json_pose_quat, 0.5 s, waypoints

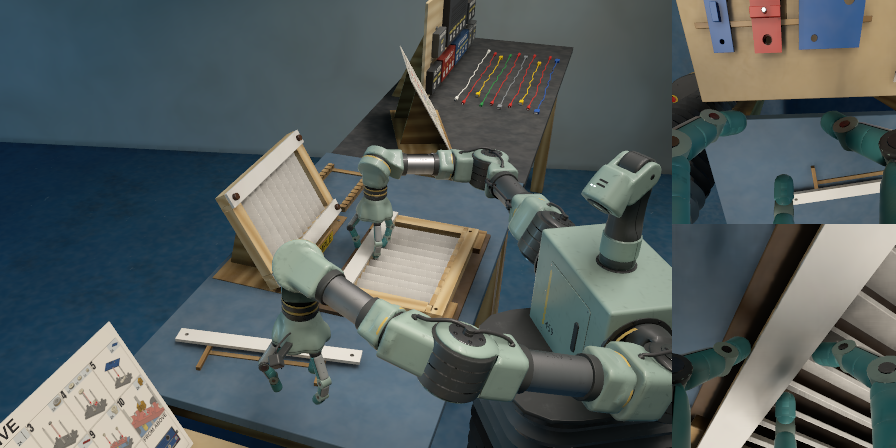R 324 -625 870, 2 1 -100, -86 50 -2, 55, tips 0 -39 147, 28 18 146, -29 18 146. L 586 42 1031, 0 0 -100, 100 -4 0, 68, tips 0 42 147, 37 -21 146, -36 -21 146. Base. Camera 681 992 1886, -14 -86 -50, -99 16 0
{"right": {"position": [0.324, -0.625, 0.870], "rotation": [0.012, -0.499, 0.866, -0.003], "gripper": 0.055, "thumb": [0.000, -0.039, 0.147], "index": [0.028, 0.018, 0.146], "middle": [-0.029, 0.018, 0.146]}, "left": {"position": [0.586, 0.042, 1.031], "rotation": [0.002, 0.720, 0.694, 0.000], "gripper": 0.068, "thumb": [0.000, 0.042, 0.147], "index": [0.037, -0.021, 0.146], "middle": [-0.036, -0.021, 0.146]}, "base": [0.000, 0.000, 0.000]}

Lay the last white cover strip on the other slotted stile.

{"right": {"position": [0.333, -0.613, 0.917], "rotation": [0.012, -0.480, 0.877, -0.003], "gripper": 0.063, "thumb": [0.000, -0.041, 0.147], "index": [0.035, 0.021, 0.146], "middle": [-0.035, 0.020, 0.147]}, "left": {"thumb": [0.000, 0.041, 0.147]}}
